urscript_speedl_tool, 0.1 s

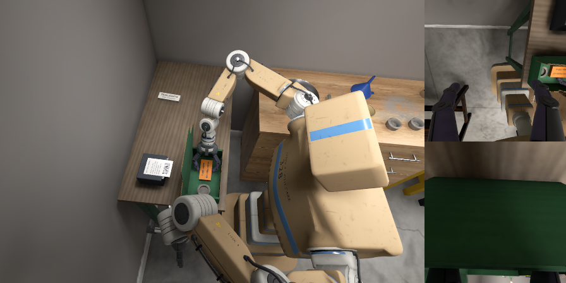R 2 986 406, -5 87 -50, 100 0 -9, 59, tips 0 -38 146, 0 38 147. L -66 771 85, 0 100 0, 3 0 100, 126, tips 0 75 146, 0 -74 147. Base. Camera 1856, 3 87 49, 100 -3 0

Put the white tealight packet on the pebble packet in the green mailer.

speedl(in_tool([-0.025, -0.003, -0.048, 0.00, 0.00, 0.00]), a=5) # right
rq_move(134) # right
set_thumb([0.000, 0.000, 0.000]) # right
set_index([0.000, 0.000, 0.000]) # right
speedl(in_tool([0.000, 0.000, 0.000, 0.00, 0.00, 0.00]), a=5) # left
rq_move(0) # left
set_thumb([0.000, 0.000, 0.000]) # left
set_index([0.000, 0.000, 0.000]) # left
set_base([0.000, 0.000, 0.00])
